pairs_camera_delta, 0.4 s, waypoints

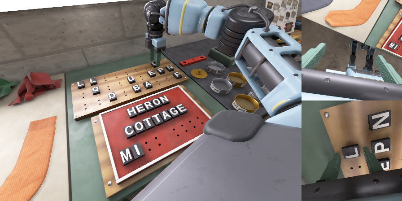R 21 -203 621, 1 66 75, 45 67 -60, 50. L -303 48 8, 0 67 74, 79 -46 41, 110. Base. Head -38 48. Camera 1172, 0 -67 -74

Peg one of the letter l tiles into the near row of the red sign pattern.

R: position x=-1 y=+8 z=+9 rotation rx=-0.7 ry=-0.5 rz=+0.4 grip=-40 | L: position x=+0 y=+0 z=+0 | base forward=+0 left=+0 turn_left=+0.0
